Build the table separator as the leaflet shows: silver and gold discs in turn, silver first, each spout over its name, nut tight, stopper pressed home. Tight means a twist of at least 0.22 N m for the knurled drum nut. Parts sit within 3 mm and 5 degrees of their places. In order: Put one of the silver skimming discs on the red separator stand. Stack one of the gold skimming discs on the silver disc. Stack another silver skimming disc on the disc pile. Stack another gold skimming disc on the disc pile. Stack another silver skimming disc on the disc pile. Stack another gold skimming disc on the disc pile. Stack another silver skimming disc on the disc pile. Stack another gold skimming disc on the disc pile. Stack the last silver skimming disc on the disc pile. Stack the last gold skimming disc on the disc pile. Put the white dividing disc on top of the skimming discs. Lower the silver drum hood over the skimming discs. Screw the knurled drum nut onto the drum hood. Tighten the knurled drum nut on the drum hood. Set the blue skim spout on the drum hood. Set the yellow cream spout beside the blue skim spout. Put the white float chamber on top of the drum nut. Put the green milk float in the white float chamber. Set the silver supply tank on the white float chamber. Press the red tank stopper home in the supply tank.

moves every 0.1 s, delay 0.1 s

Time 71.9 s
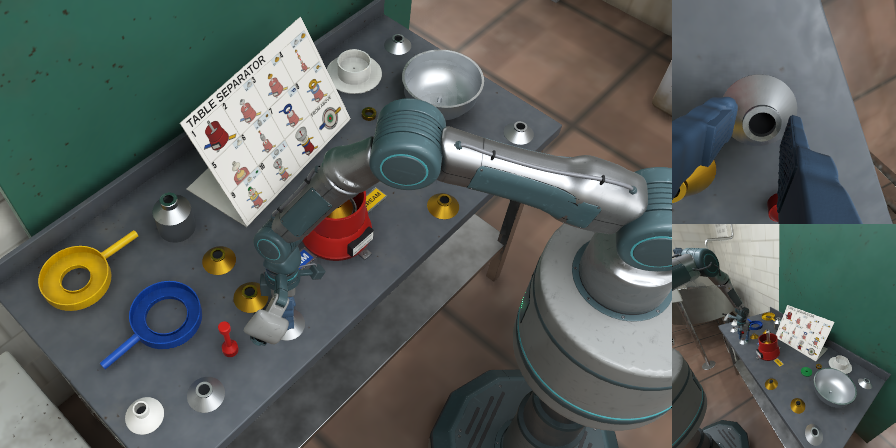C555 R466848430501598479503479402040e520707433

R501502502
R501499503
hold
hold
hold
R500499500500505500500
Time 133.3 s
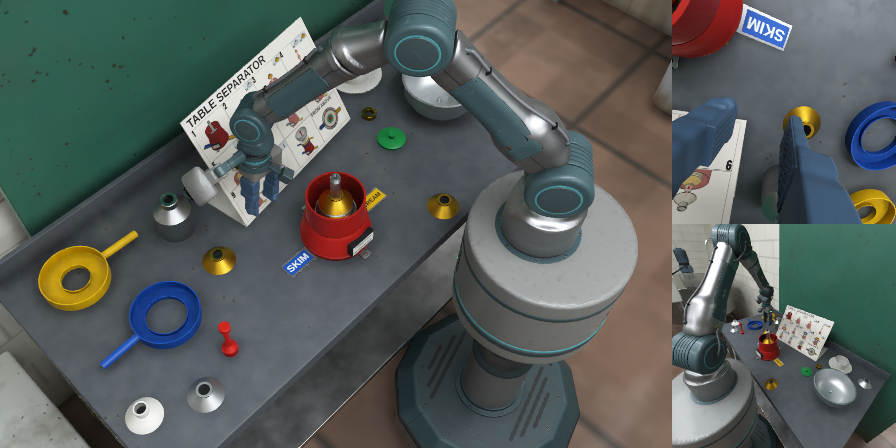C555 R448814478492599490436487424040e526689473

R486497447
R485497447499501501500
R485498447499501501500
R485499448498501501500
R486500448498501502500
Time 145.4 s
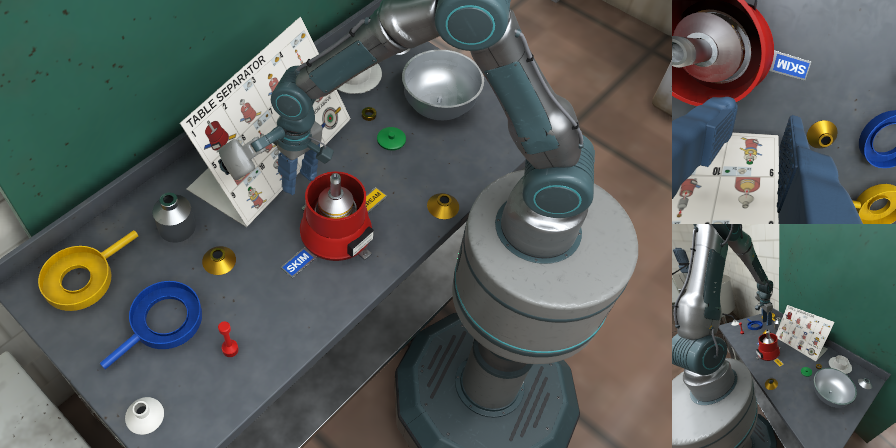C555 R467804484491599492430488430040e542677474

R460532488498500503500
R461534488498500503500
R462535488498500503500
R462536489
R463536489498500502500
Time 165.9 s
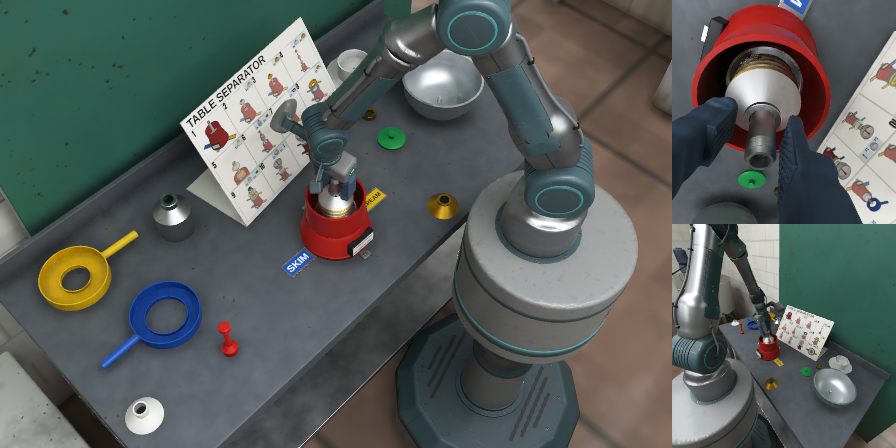C555 R488812498502596526417487554040e545675471

R500469501
R500476501
R500487501
hold
hold
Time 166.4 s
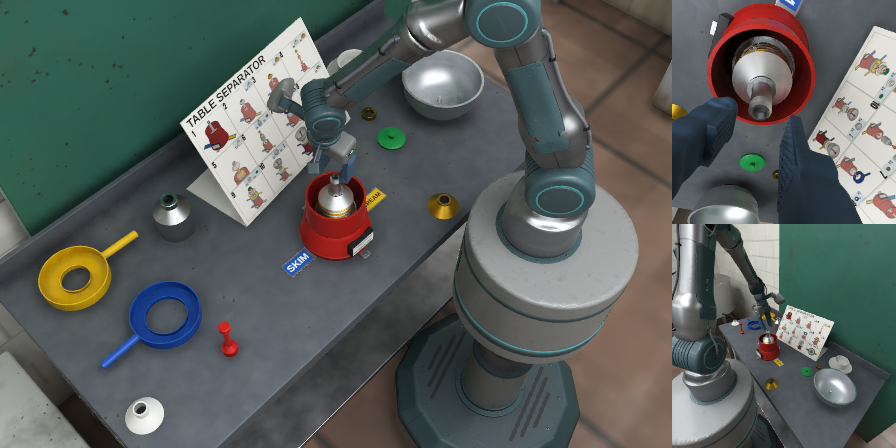C555 R488799498502597526417487554040e553670470

hold
hold
hold
R502499499
hold
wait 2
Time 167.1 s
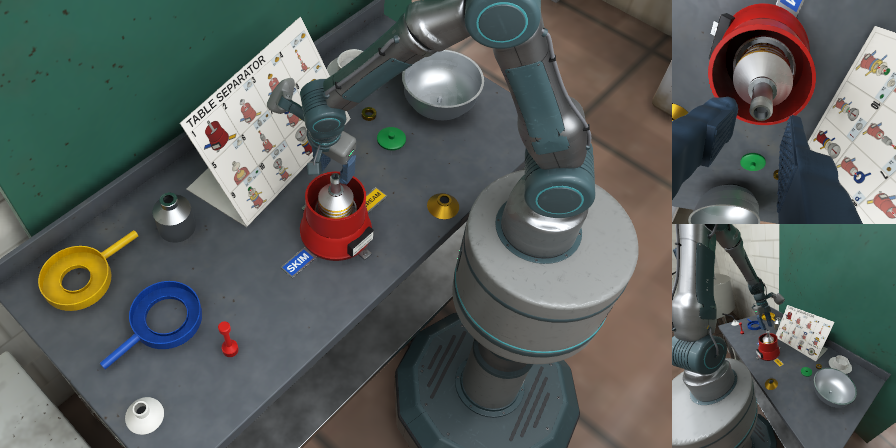C555 R488799498502596526417487554040e553670470

B501503500
B503510500
B506521500
B510532500
B513542500
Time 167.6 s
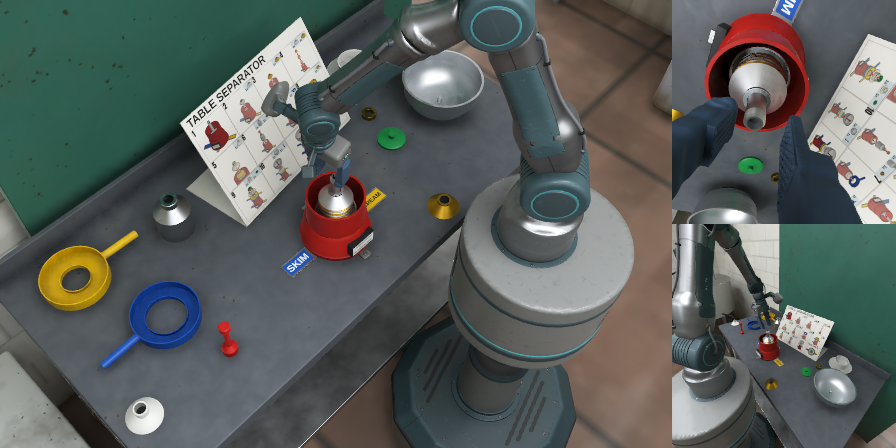C555 R484799494502597526417487554040e550670467

B515550500
B517556499
B518561499
B519563500
B519563500
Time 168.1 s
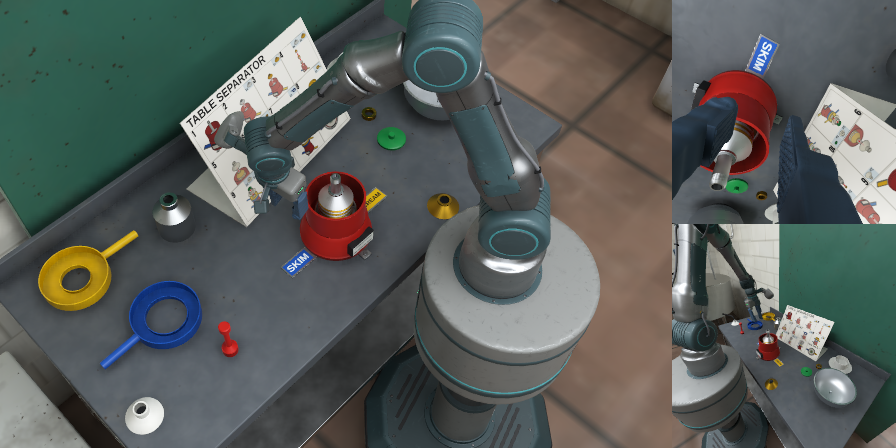C555 R462799473502597526417487554040e530670447

B518562500
B517558500
B515552500
B513544500
B511534500
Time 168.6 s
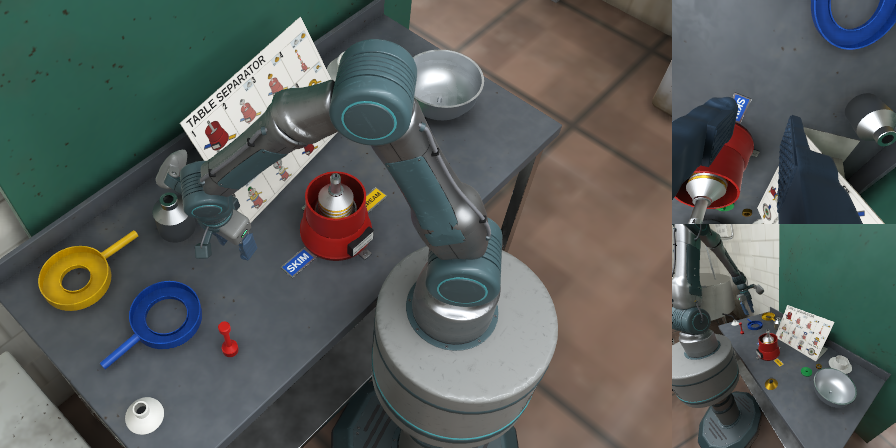C555 R438799450502596526417487554040e506670424

B508524500
B504513500
hold
hold
hold
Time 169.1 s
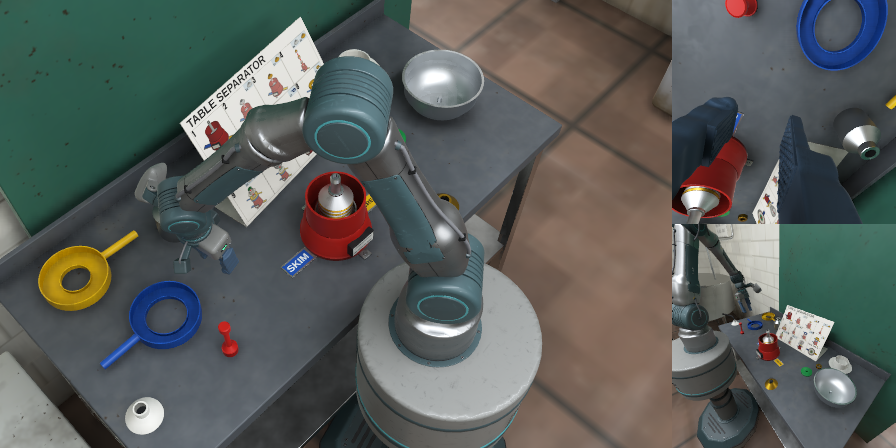C555 R432799444502596526417487554040e498670416

hold
hold
hold
hold
R512499506
R524499513500498501500
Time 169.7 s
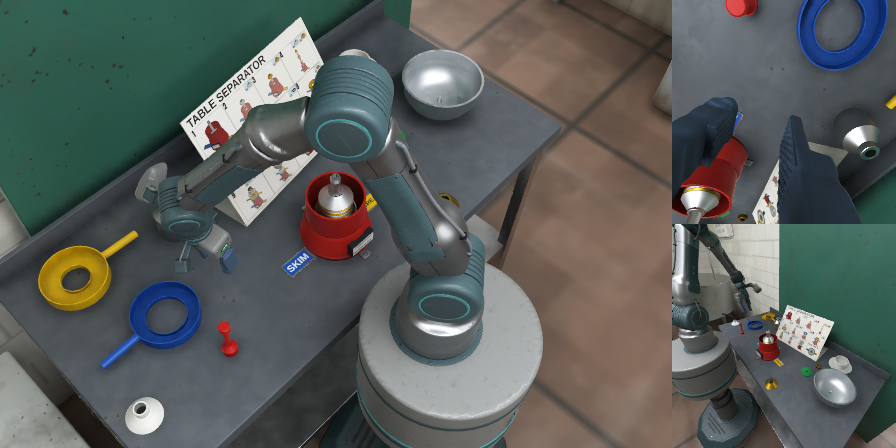C555 R432799444502596526417487554040e497670416

R536498520499496502500
R543499524498494502500
R546500525497491502500
R546501526497488503500
R546501526497488503500
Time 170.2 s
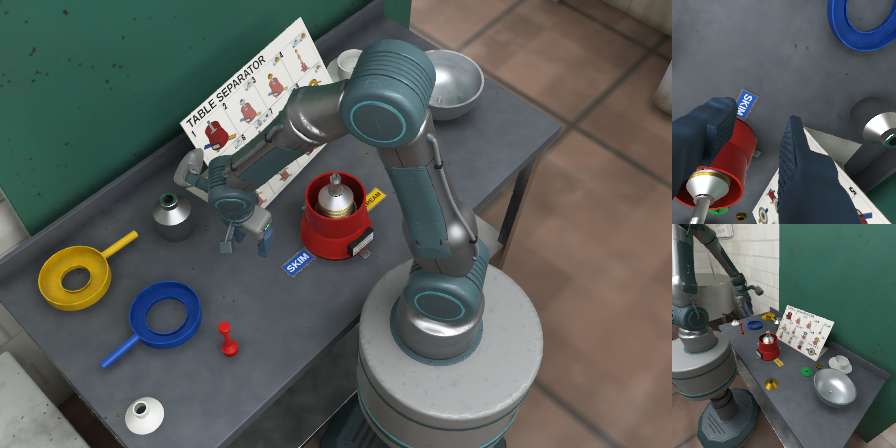C555 R450800454497597523412486546040e511666418

R547501525497489502500
R547502525497490501500
R547504526497490501500
R547507526497491501500
R547509526498492501500
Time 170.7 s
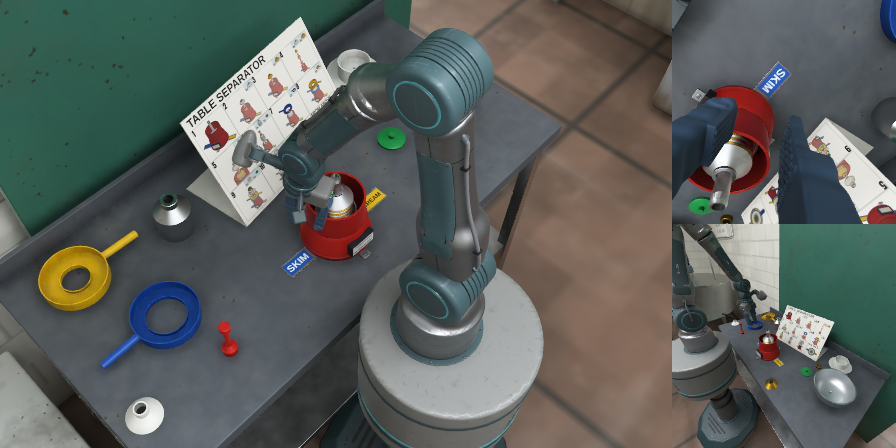C555 R475801468488598514405484528040e526663420

R546512525498492500500
R546515525498492500500
R545517525497492500500
R544519524497492500500
R544521523497492500500
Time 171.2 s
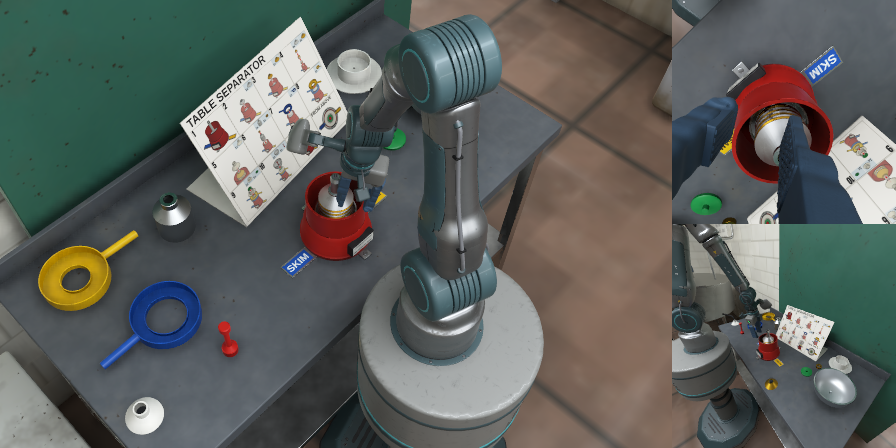C555 R499808481483598507403482514040e529664431

R543522523497492500500
R542523523497491500500
R541525522497491499500
R541526522497491499500
R540526522497491500500
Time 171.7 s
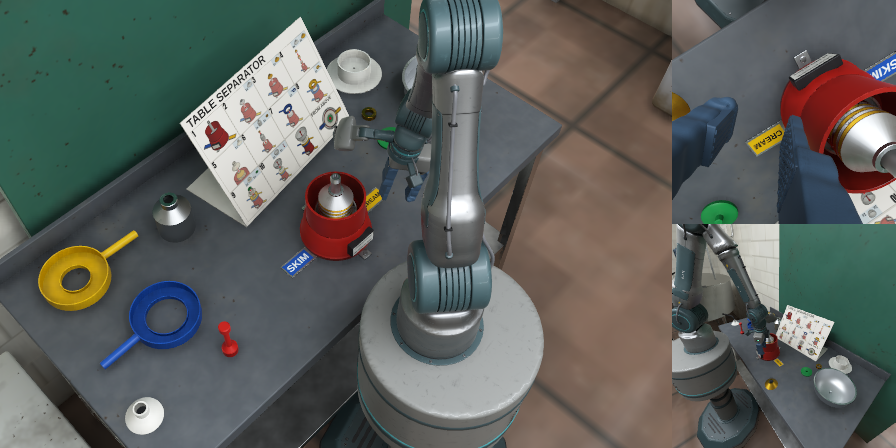C555 R522821494481598498402481500040e536672454

R540527522497492500500
R539527522497492499500
R538527521497492499500
R536527520497493499500
R530523517498494499500
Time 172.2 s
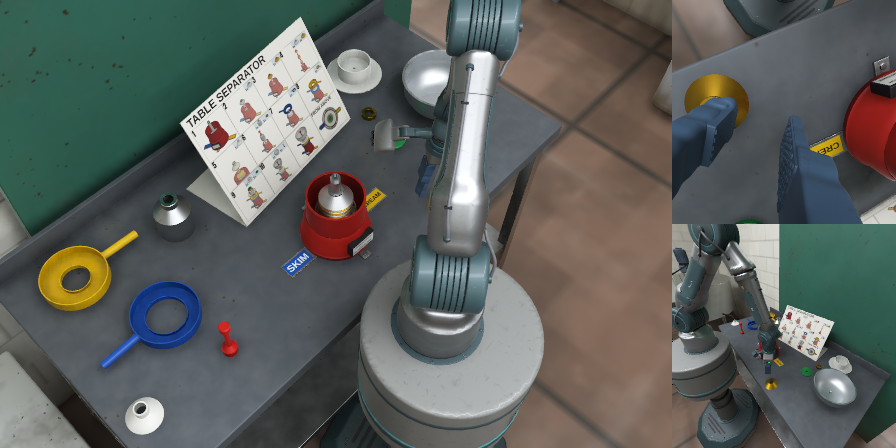C555 R543835506481598489403479486040e549686474

R522517512498495499500
R512508506
R504502501
hold
hold
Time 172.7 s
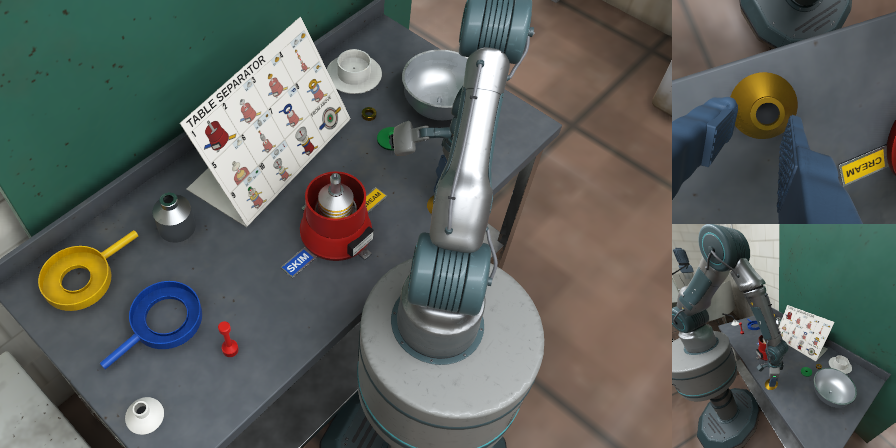C555 R553843512482597485404479480040e555694482

hold
hold
R499499498
hold
hold
hold
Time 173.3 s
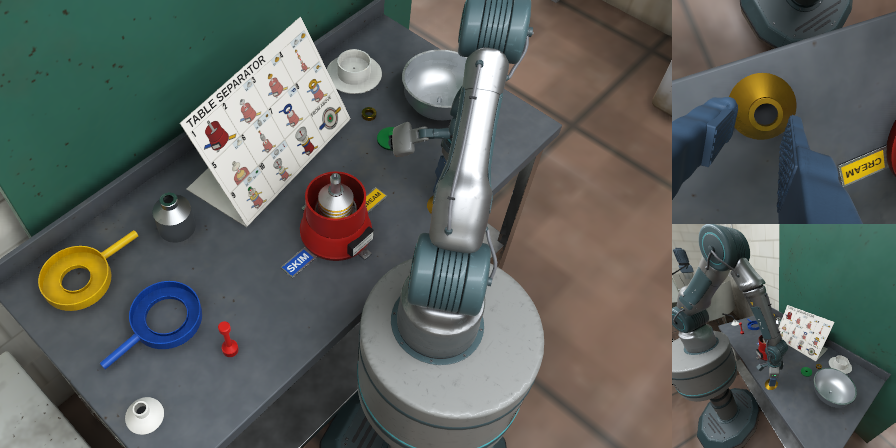C555 R552843511482597485404480480040e555694482

R498507496501501501500
R496515494501502501500
R497515495
R499510498500501500500
R502504499
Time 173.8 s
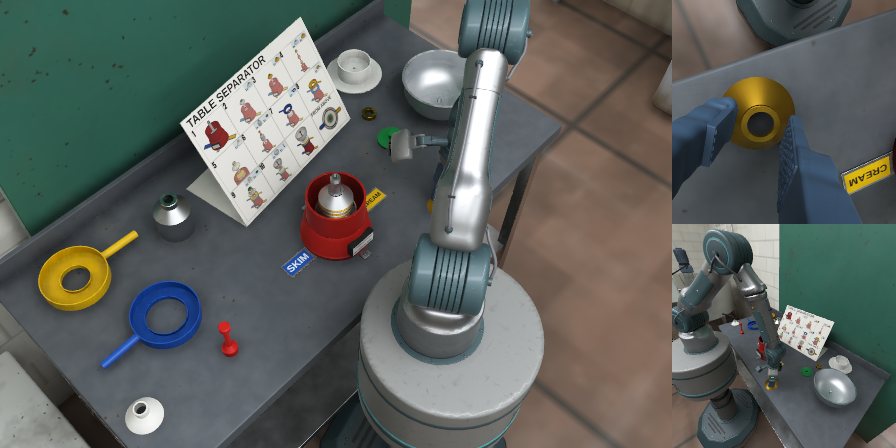C555 R551848510481597486404479482040e555697485

R504501500
hold
hold
hold
R500499498501494500495
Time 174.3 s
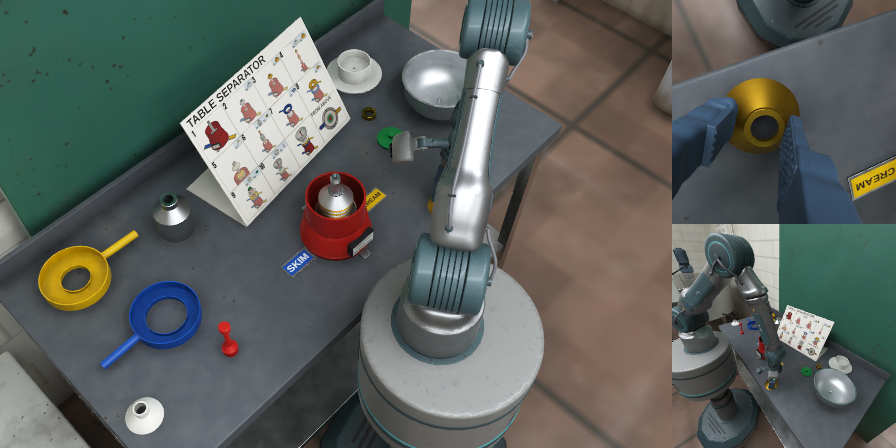C555 R552849510481597486404479482040e556698486

R500500497501489500500
R501501497500486500500
R501501498500487499500
R500500498500492499500
R500500498500497500500
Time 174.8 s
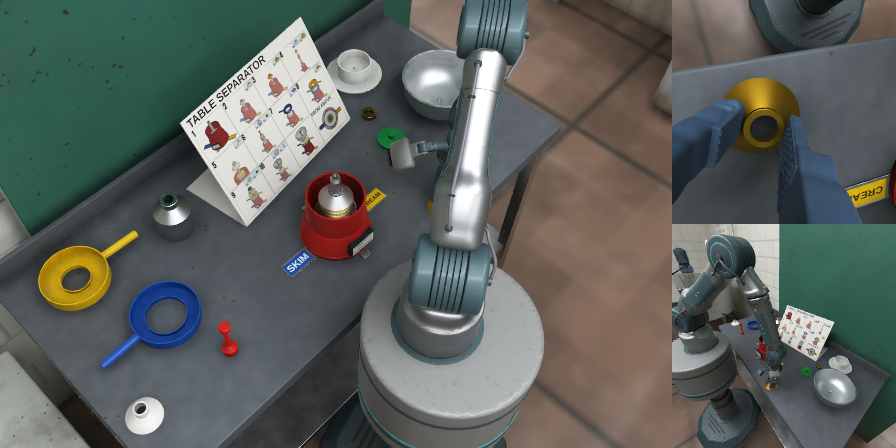C555 R552850510484597483409479465035e555699486

hold
hold
hold
R500500499500500500492
hold
hold
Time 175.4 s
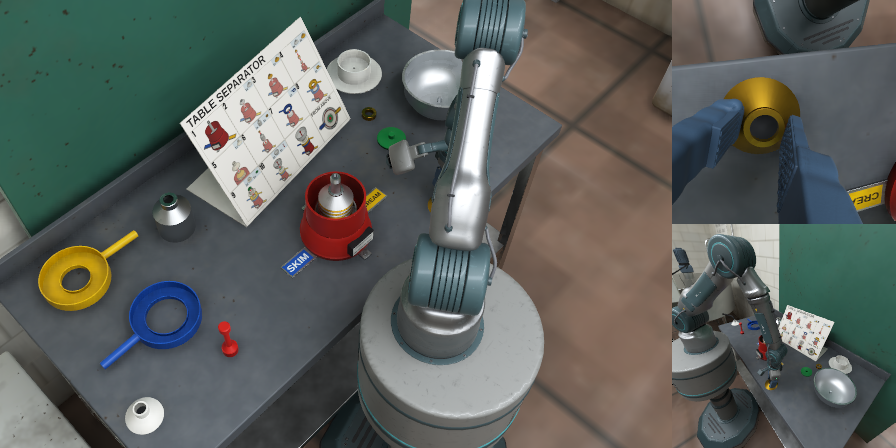C555 R552850510485597483410480462035e554699487

hold
hold
hold
R500498498
R500494498500500501506
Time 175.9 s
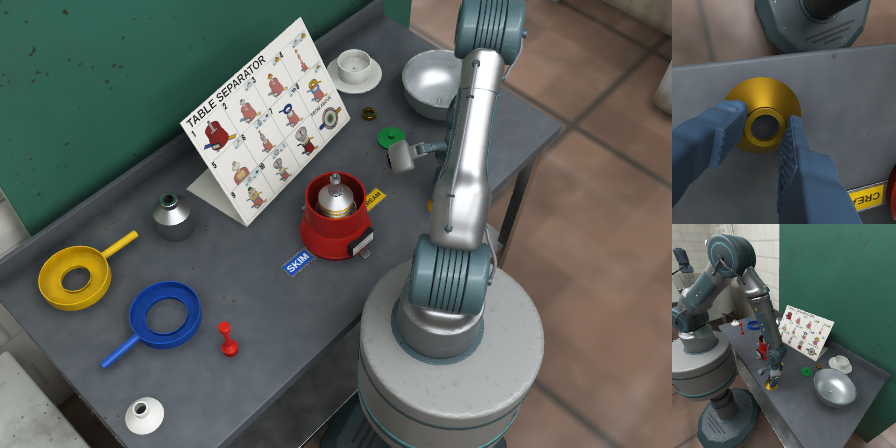C555 R552850510486598483409480462032e554699487

R497485498
R492474497
R483465495
R473459492
R466457490
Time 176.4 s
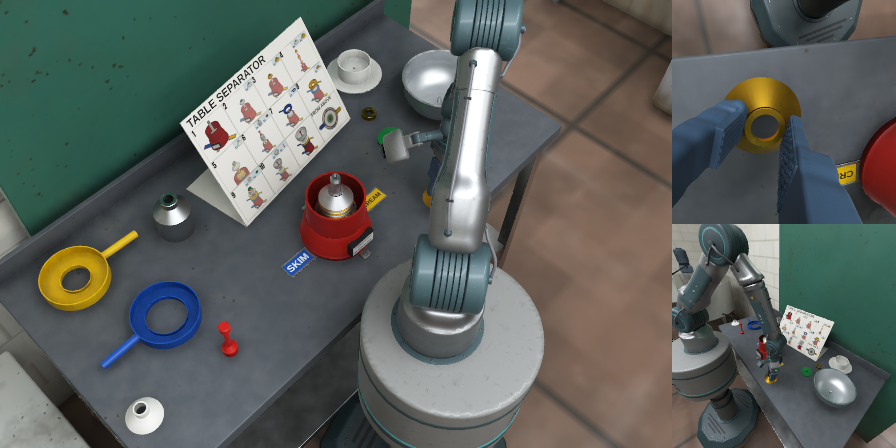C555 R547838509486598483409480463032e551691480

R464456489499500501500
R464456489
R464456490
R463457490
R462458489
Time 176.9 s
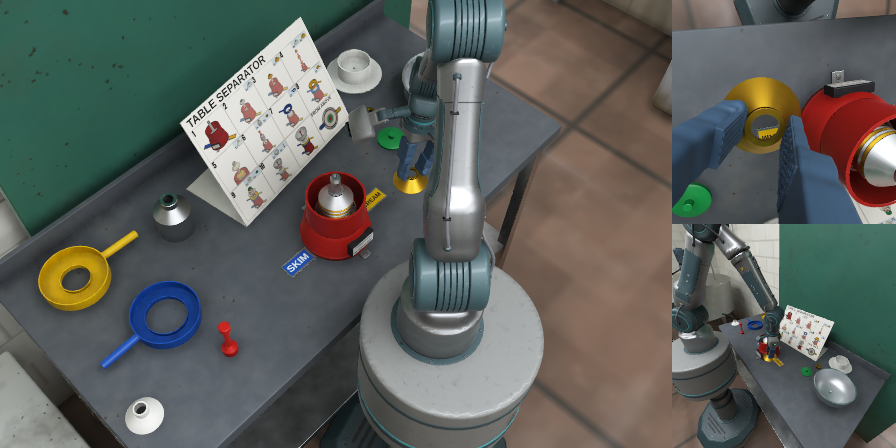C555 R528815504486598483409480463032e539676462

R460460488
R458461488
R456465488
R453470487
R454483487
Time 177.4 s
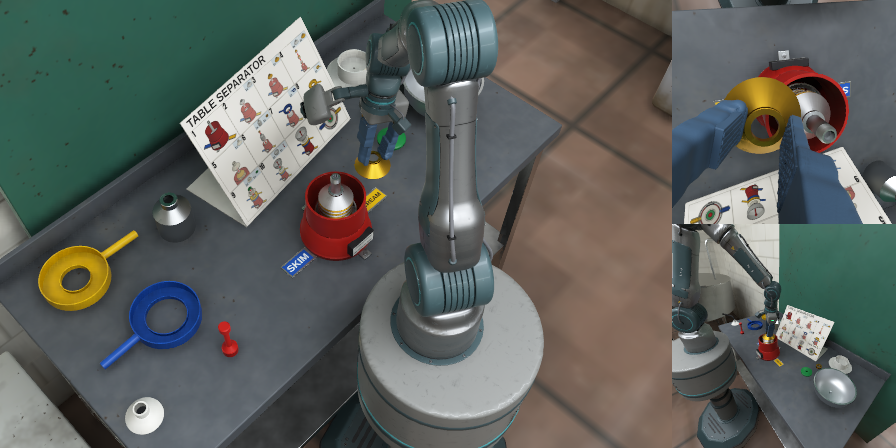C555 R505795498486598483409481463032e531668443

R457502488
R469518491
R484526495
R495521497
R500510498
